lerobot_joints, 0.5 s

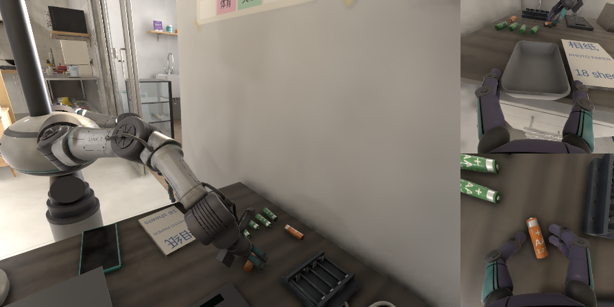R joints 118 50 -58 51 -103 67 153, 285 -589 14, 58 0 -82, 24 -96 17, 27, tips 0 -19 96, 8 19 97, -8 19 97. L joints 84 -23 70 66 5 8 0, 283 -300 18, 14 -94 -32, -99 -15 0, 83, tips 0 49 96, 8 -48 97, -8 -48 97. Torso joints 92. Camera 29 -843 381, 56 74 -37, 81 -59 4
{"right_j1.pos": 118.2, "right_j2.pos": 50.2, "right_j3.pos": -58.3, "right_j4.pos": 51.0, "right_j5.pos": -103.4, "right_j6.pos": 66.8, "right_j7.pos": 153.3, "right_grip.pos": 33, "right_thumb_x.pos": 0.0, "right_thumb_y.pos": -19.5, "right_thumb_z.pos": 95.8, "right_index_x.pos": 7.6, "right_index_y.pos": 19.5, "right_index_z.pos": 97.2, "right_middle_x.pos": -7.6, "right_middle_y.pos": 19.1, "right_middle_z.pos": 96.9, "left_j1.pos": 84.2, "left_j2.pos": -22.7, "left_j3.pos": 69.7, "left_j4.pos": 65.9, "left_j5.pos": 5.4, "left_j6.pos": 7.6, "left_j7.pos": -0.4, "left_grip.pos": 100, "left_thumb_x.pos": 0.0, "left_thumb_y.pos": 49.0, "left_thumb_z.pos": 96.2, "left_index_x.pos": 7.6, "left_index_y.pos": -48.2, "left_index_z.pos": 96.9, "left_middle_x.pos": -7.6, "left_middle_y.pos": -48.2, "left_middle_z.pos": 96.9, "t1.pos": 91.6}

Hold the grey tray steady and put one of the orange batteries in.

{"right_j1.pos": 118.1, "right_j2.pos": 50.0, "right_j3.pos": -58.2, "right_j4.pos": 51.3, "right_j5.pos": -103.4, "right_j6.pos": 66.5, "right_j7.pos": 153.0, "right_grip.pos": 11, "right_thumb_x.pos": 0.0, "right_thumb_y.pos": -11.4, "right_thumb_z.pos": 96.4, "right_index_x.pos": 7.6, "right_index_y.pos": 8.2, "right_index_z.pos": 97.2, "right_middle_x.pos": -7.6, "right_middle_y.pos": 9.5, "right_middle_z.pos": 96.9, "left_j1.pos": 84.2, "left_j2.pos": -22.8, "left_j3.pos": 69.7, "left_j4.pos": 65.8, "left_j5.pos": 5.5, "left_j6.pos": 7.5, "left_j7.pos": -0.4, "left_grip.pos": 84, "left_thumb_x.pos": 0.0, "left_thumb_y.pos": 41.2, "left_thumb_z.pos": 96.2, "left_index_x.pos": 7.6, "left_index_y.pos": -39.3, "left_index_z.pos": 97.0, "left_middle_x.pos": -7.6, "left_middle_y.pos": -39.1, "left_middle_z.pos": 97.0, "t1.pos": 91.4}
